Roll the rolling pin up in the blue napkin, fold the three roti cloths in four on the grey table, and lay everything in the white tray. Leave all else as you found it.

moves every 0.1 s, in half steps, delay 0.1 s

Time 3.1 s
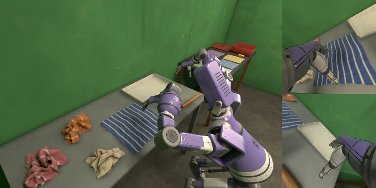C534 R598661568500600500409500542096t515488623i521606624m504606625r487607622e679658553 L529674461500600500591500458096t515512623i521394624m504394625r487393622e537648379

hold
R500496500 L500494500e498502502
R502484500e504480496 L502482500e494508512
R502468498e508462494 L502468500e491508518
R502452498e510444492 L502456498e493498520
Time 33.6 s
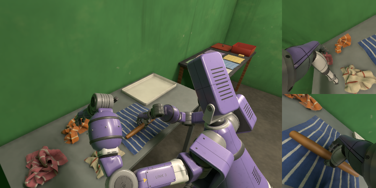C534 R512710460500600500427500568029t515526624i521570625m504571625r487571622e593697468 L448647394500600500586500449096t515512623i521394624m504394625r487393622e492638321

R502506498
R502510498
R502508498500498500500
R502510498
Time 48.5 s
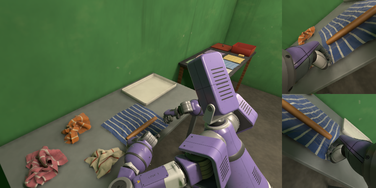C534 R559715475500600500427500568000t515546622i521554624m504555624r487553622e646685486 L502715413500600501573501432000t515453621i521445624m504447624r488447622e492663324

Rt504519490i499487494m500495498r500499500
Lt503484492
Lt503484492i499513495r500501500
Rr500499500
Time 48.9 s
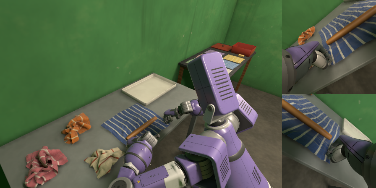C534 R559715475500600500427500568000t514549621i521554624m504554623r487552622e646685486 L501715412500600501573501432000t515451620i522446624m505449623r488449622e492662324

hold
R500500500500500500500t501493504i500501501m500500502r500497500 L500500500500500500500m500504498
Rt501495504i500499501m500498502r500495500
Rt501497503i500498501m500497501
Rt501502501i500496500m500495500 Li497513494
Rt501503500i500494499m500495500
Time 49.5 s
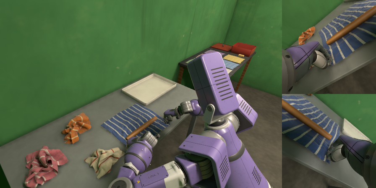C534 R559714475499600500427500568000t514544624i521554626m504553625r487548622e646685486 L501714412500600501573501432000t515451620i523446624m505449623r488449622e493662324

Ri500493499m500495500
R500504500 Li499514494
Rt502512496i499493497m501496498
Rt503524491i498487495m501493496
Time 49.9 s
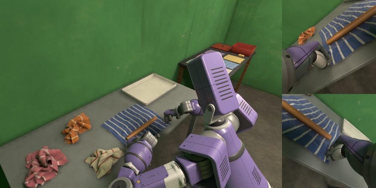C534 R559714476499600500427499568000t514543625i522552626m503549626r487547622e646685486 L501714413500600501573501432000t514450620i520445624m505449623r488449622e493662324

Rt505533485i498482492m501491495
Rm501491495
Rt505529486
R500500502i499481491 L500498502
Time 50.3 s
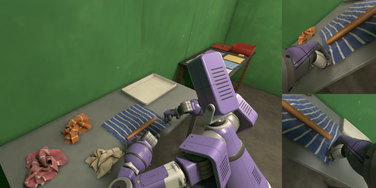C534 R559714475499600500427500568000t513548624i520553626m502548626r487547622e646685486 L501714412500600501573501432000t514450620i521445625m505449623r488449622e492662324

R502498502 L498496502
R500494500 L498492502
R500492500 L500492500
R500490500i497483492 L500490500
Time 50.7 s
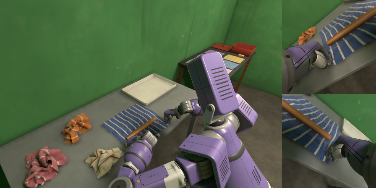C534 R559713476500600500427500568000t513550624i523551626m503548626r487547622e646685486 L501713413500600501573501432000t514450620i521445625m505449623r488449622e492662324

R500490500 L500492500
R500492500 L500492500
R500492500t503495501i502498500m501502500r500504500 L500494500
R500494500t502492500i503498500 L498494500
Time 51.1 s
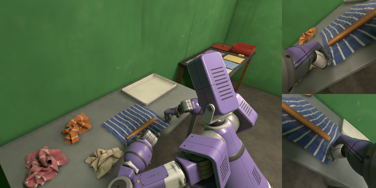C534 R559712476500600500427500568000t512550623i519553626m502549626r487547622e645685487 L501712413500600501573501432000t514450620i521445625m505449623r488449622e492662324

R500496500 L498496500
Rm500501500
Rt500499499i500498499
Rt501503499i500497499m500499500
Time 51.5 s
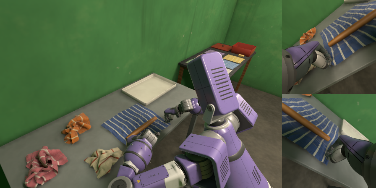C534 R559711476500600500427500568000t514544623i522552626m503550626r487551622e645684487 L501711413500600501573501432000t514450620i521445625m505449623r488449622e492661324

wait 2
Rt501501500i499499500m500500499r500501500
R498500500t501499500i500501500
R496500500t501492500i501508501m500507500r500507500
R494500502t501489501i501510501m499506501r500508500
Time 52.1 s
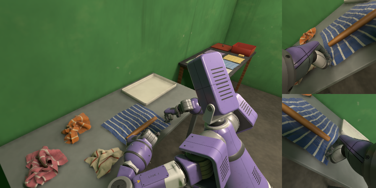C534 R559711476500600500427500568000t514543623i522551626m503551625r487552622e645685487 L501711413500600501573501432000t514450620i521445625m505449623r488449622e492661324

R492500502t501493500i500508500m500506500r500506500
R492500502t500494501i499504499m501505500r500505500
R492500502i499508500m501505500r500504500
R494500504t500495501i500507500m501506500r500505500
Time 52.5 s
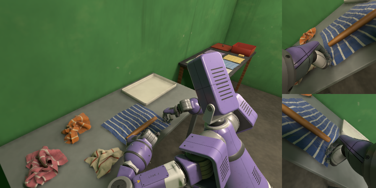C534 R557711476500600500427500568010t514533624i522558626m503559626r487560622e643685487 L501711413500600501573501432000t514450620i521445625m505449623r488449622e492661324

R494500502i500506499r500504500
Rt501492500i499507498m500509499r500509500
R498500500t501490500i499510499m500510500r500510500
hold
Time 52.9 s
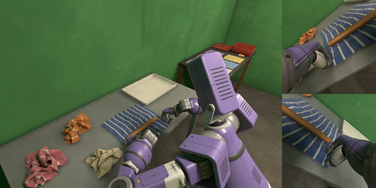C534 R556711476500600500427500568025t515527624i521567625m504567625r487568622e642686487 L501711413500600501573501432000t514450620i521445625m505449623r488449622e492661324

R500502500
R500506500i500501500
R500508500
R500508500
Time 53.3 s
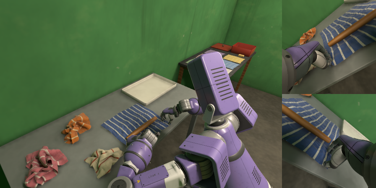C534 R556712476500600500427500568038t515520624i521573625m504573626r487573622e642686487 L501711413500600501573501432000t514450620i521445625m505449623r488449622e492661324

R500506500
R500504500
hold
R500502500
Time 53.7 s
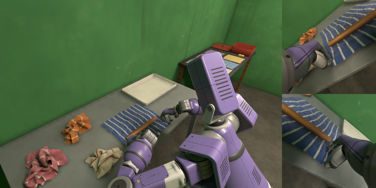C534 R556713476500600500427500568038t515520624i521573625m504573626r487573622e642686487 L501711413500600501573501432000t514450620i521445625m505449623r488449622e492661324

hold
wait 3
R500504500
R500506500
R500506500
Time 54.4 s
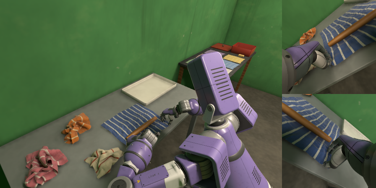C534 R556713476500600500427500568038t515520624i521573625m504573626r487573622e642686486 L501711413500600501573501432000t514450620i521445625m505449623r488449622e492661324

R500506500
R500506500
R500506500
R500508500
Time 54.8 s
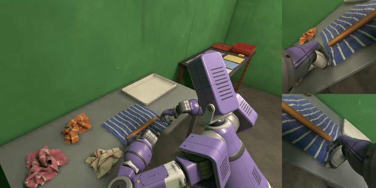C534 R556714476499600500427500568038t515520624i521573625m504573625r487573622e643687486 L501711413500600501573501432000t514450620i521445625m505449623r488449622e492661324

R500500500
Rm500501500
hold
hold
hold
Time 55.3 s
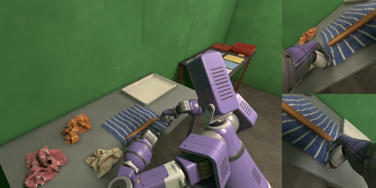C534 R556714476500600500427500568038t515520624i521573625m504573625r487573622e643687486 L501711413500600501573501432000t514450620i521445625m505449623r488449622e492661324

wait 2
R500504500
R500506500
R500508500
Rt500501500
hold
Rr500498500
R500506500t501507499i500497500m500498500r500495500
Rt501513498i500493499m500497499
Rt501517496i500491498m500495499
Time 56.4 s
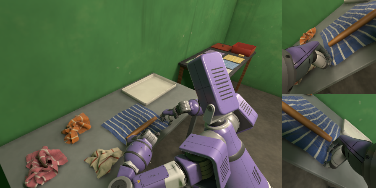C534 R556714476500600500427500568037t515521624i521573625m504573625r487571622e643687486 L501711413500600501573501432000t514450620i521445625m505449623r488449622e492661324

Rt501514497i500491498m500495499r500497500
Rr500497500
R502506500t500501500i500498500m500497500r500496500
Rt499496502i500501501m500498501r500496500
